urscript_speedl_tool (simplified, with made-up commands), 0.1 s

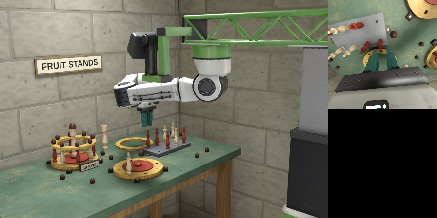R -93 470 1826, 1 100 -1, -69 0 -73, 25. Base. Camera 625, 0 21 98, 100 1 0

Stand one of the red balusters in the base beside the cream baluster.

speedl(in_tool([-0.013, -0.017, 0.028, 0.00, 0.00, 0.00]), a=5)
rq_move(187)
set_base([0.000, 0.000, 0.00])
